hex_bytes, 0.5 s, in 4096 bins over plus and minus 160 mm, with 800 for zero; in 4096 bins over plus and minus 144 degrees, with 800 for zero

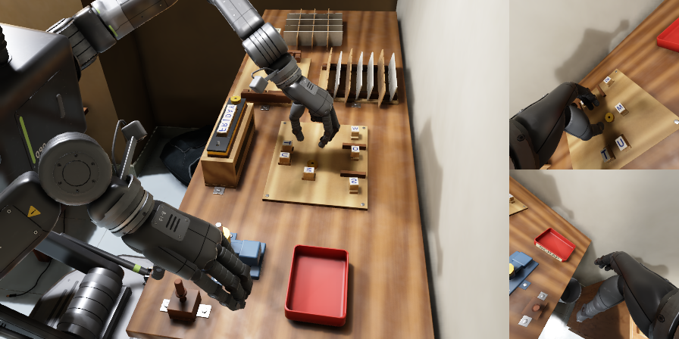R -101 488 347, 0 100 0, 98 0 -19, 96, tips 15 -12 123, 21 106 124, 4 106 125, -13 107 122, -28 104 102. L 90 592 776, -1 100 0, -94 -1 33, 34, tips 14 -22 124, 24 -71 126, 6 -71 125, -10 -40 66, -21 -38 59. Base. Camera 1480, -4 66 75, 100 6 0

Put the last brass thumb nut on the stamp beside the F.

7FD7FE8008008008000008008008008008008008008008008008008008008008008117DB95580080279DA5C800800800800800800800800800800800800800800800800800800
